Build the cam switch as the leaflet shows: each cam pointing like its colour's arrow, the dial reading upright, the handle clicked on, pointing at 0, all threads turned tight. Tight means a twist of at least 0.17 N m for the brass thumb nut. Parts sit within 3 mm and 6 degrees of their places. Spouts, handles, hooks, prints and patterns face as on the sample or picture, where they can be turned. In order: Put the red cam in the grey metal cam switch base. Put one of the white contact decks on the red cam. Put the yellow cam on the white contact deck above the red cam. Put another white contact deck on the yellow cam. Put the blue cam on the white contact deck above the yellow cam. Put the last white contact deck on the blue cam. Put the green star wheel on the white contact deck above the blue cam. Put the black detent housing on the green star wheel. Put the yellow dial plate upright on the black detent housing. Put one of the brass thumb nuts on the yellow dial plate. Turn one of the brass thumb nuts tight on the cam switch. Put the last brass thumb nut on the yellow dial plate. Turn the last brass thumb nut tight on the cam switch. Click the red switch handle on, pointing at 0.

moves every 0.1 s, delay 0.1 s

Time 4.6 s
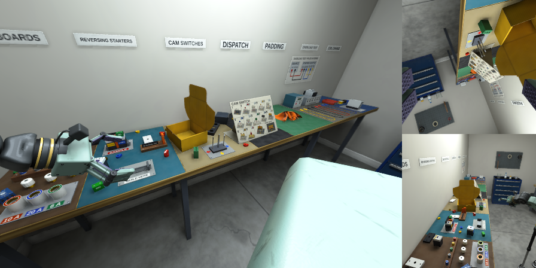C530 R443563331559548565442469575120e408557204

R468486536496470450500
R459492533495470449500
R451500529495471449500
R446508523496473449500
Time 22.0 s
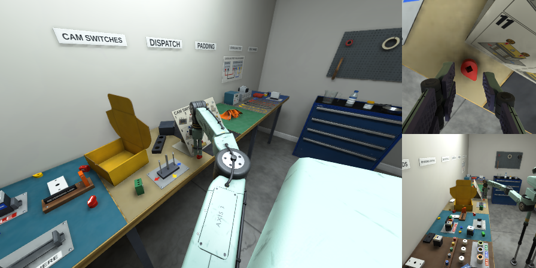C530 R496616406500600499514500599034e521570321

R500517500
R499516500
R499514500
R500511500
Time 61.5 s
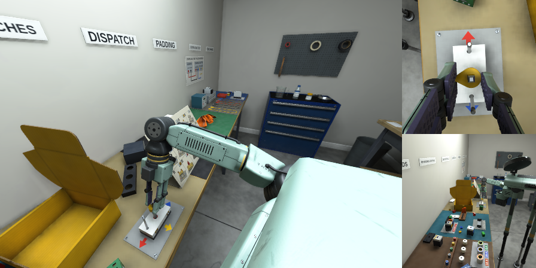C530 R462605317485594468410500543030e551566300

R500523500
R500512500
R500505500
hold
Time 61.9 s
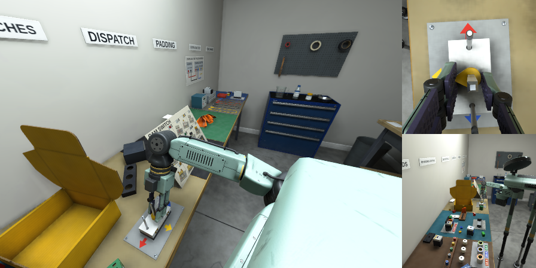C530 R462615317485594468410500543030e552572300

hold
R500500500
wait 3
R500500500500500500512
hold
hold
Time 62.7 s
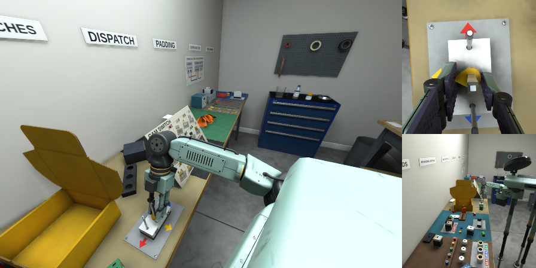C530 R462615317485594468410500543030e552572300

hold
hold
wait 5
R500498500
hold
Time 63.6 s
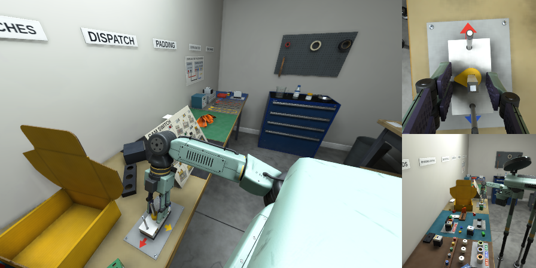C530 R462615317485594468410500543042e552572300

hold
hold
R500492500
R500483500
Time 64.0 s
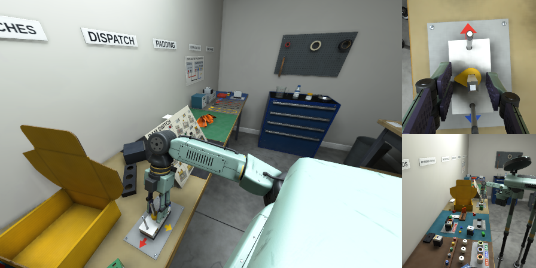C530 R462614317485594468410500543042e552571300

R500471500e497483499
R499462500500501500540e495478499
R497457502500503499540e492476501
R492458507500506498540e488473503
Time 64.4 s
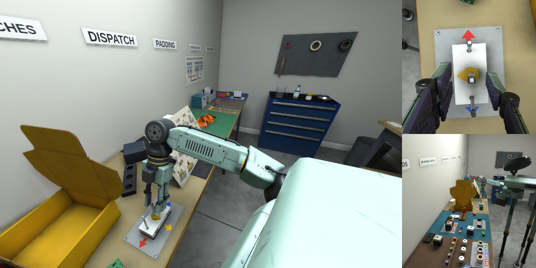C530 R462603317485594469410500543043e551565300

R479473518502516497540e481471507
R466489529503526495540e474470511
R459499536503533494540e468483519
R456503538503535495536e466494523
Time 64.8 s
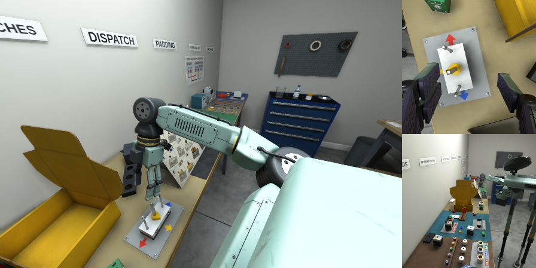C530 R453590324483595475422503563074e543553302

R452505539504536497500e463501526
R450506537504535498500e461505526
R447508534503533499500e458506524
R446510531503531500500e457502520
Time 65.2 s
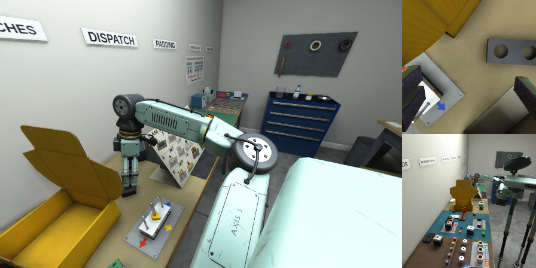C530 R433592340480597488464504593109e527552313

R444511528504529502500e456507519
R443512525504527503500
R443514522503525503500
R442513521503523503500
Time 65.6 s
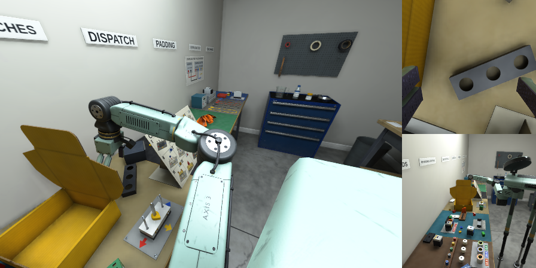C530 R406596353476597503511500599110e501554322

R442514520503522504500e451501505
R442515519503521505500e451502502
R444518518503521506500e451507501
R448524516502520506500e455512500
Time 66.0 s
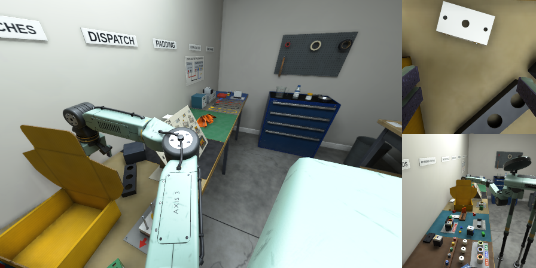C530 R381602361474596513542499591110e479556323

R464533511502514504500e469516501
R479538506502509503500e485516502
R493533502
R499523499
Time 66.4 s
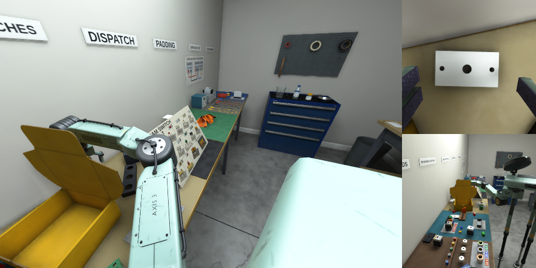C530 R367614365472594520558500582110e470561323

R501512499
hold
hold
hold
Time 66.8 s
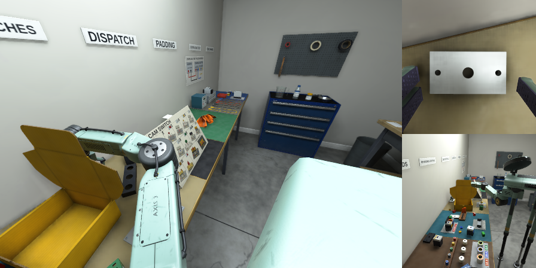C530 R367620364472594521558500581110e471564324

hold
R500501500
R500502501
hold
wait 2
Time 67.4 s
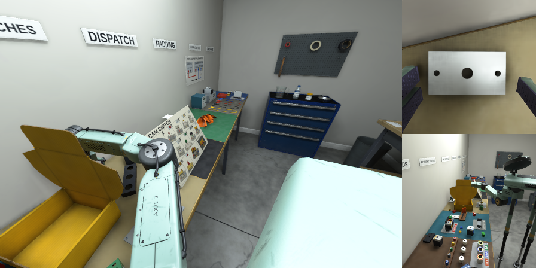C530 R367621365471594521558500581110e471564324

R498505500
R496510500
R495513501
R496512502
R498507501
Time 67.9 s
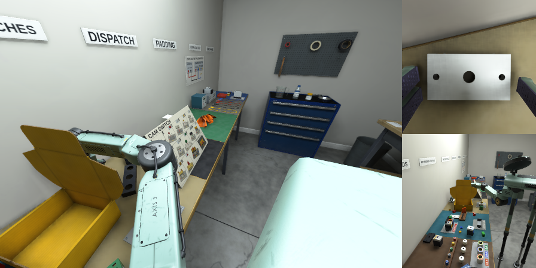C530 R366624365471594521558500581110e469566324

hold
hold
R500500501500501500484
hold
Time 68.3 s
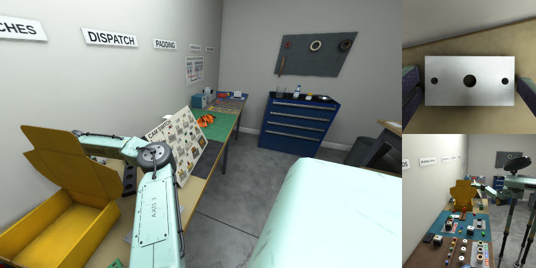C530 R365626365471594521558500581110e469567325

R500500500500500500500
hold
hold
hold
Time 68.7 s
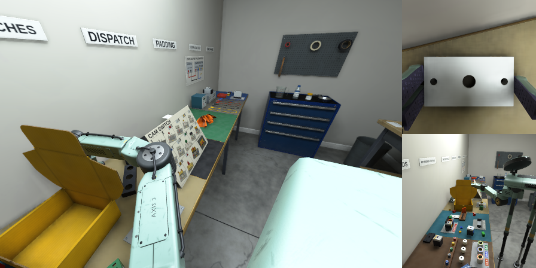C530 R365626365472594521559500581101e469567324

R500500500500500500492
hold
hold
hold
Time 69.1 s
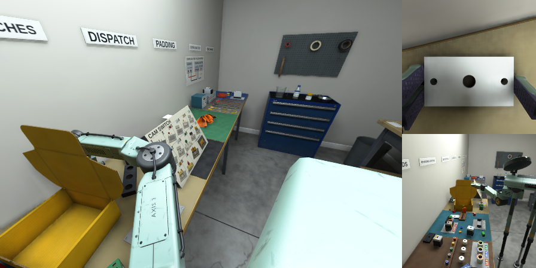C530 R365626365472594521559500581100e469567324

R502491499
R503480498e504487498
R506464496e506478496
R510452495e510475495
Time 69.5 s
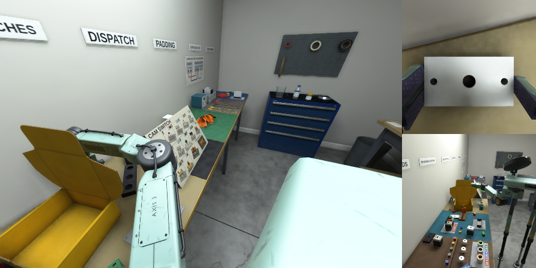C530 R366620365472594521559500581100e470565324

R519447498e517475495
R529446502500499500500e525474495
R539451505499498500500e531487499
R546456508499498499500e534494500
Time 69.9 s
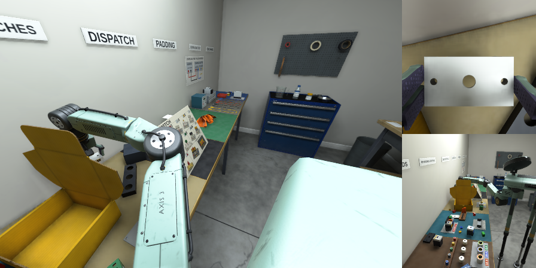C530 R378595365471593521557500582100e481553322

R549460510500498499500e535496499
R550460510500498499500e533498498
R552459510500498499500
R551459511500498500500
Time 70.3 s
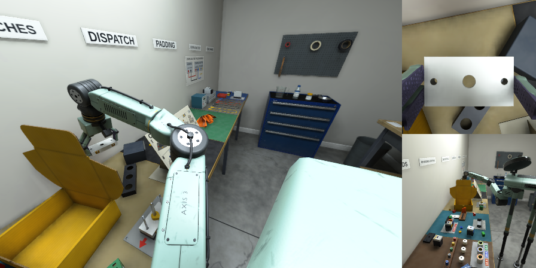C530 R397579368471593520555499583100e492552322

R550459511500498500500
R552459511500498499500e524485489
R553461510500497499500e523484488
R554462510e522486488
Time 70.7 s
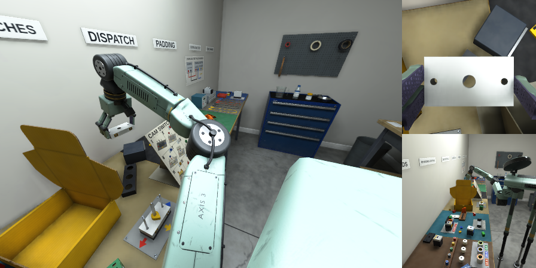C530 R419562373470594519552499585100e504547319

R555469510500498500500e521490490
R558476511500497499500e522493489
R562485511500497499500e527499489
R563496509499497500500e531505490
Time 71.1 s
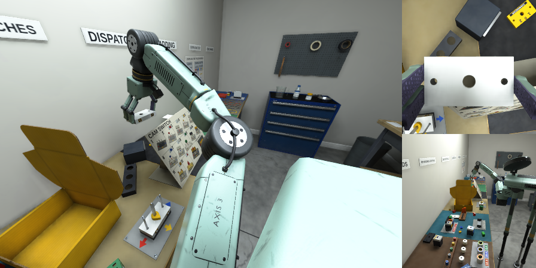C530 R443549377470594518548499588100e514542314

R562512508499497500500e536513490
R557525507500497500500e539515487
R552536506e539521488
R547544504499498500500e537529489
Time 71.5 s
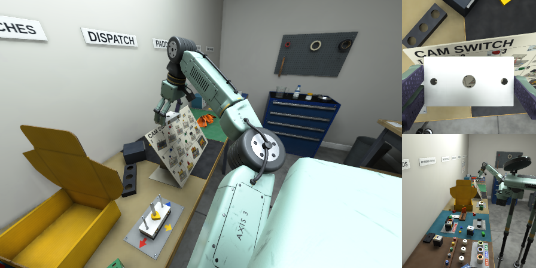C530 R469556381469594517544499590100e529547309

R541549503499497500500e533532489
R537553503e531533488
R531549501500498500500e526531489
R526542500e521527489
